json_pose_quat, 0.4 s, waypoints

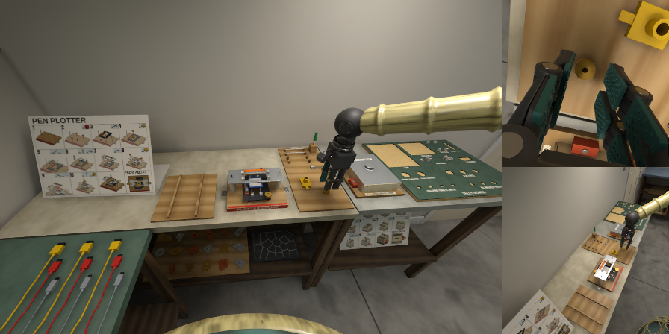R 631 -319 71, 0 1 -100, 100 1 0, 32. Base. Head -3 39. Camera 136 -5 551, 78 -4 -63, -5 -100 0
{"arm": {"position": [0.631, -0.319, 0.071], "rotation": [0.003, -0.704, -0.710, -0.001], "gripper": 0.032}, "base": [0.000, 0.000, 0.000], "head": [-0.050, 0.679]}

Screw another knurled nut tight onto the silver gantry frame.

{"arm": {"position": [0.631, -0.318, 0.036], "rotation": [0.002, -0.698, -0.716, -0.001]}}
